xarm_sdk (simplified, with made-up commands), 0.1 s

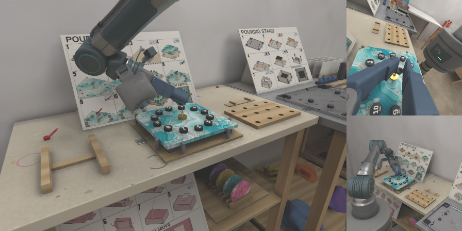R 580 39 92, -61 -62 -49, -76 63 15, 13. Base. Camera 253 497 280, 57 -72 -39, -79 -62 -2
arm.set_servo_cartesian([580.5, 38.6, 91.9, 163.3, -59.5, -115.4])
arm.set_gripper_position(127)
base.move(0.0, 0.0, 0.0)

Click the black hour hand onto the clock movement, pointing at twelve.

arm.set_servo_cartesian([581.1, 36.9, 88.4, 163.3, -59.5, -115.4])
arm.set_gripper_position(1)
base.move(-0.1, -0.2, 0.0)
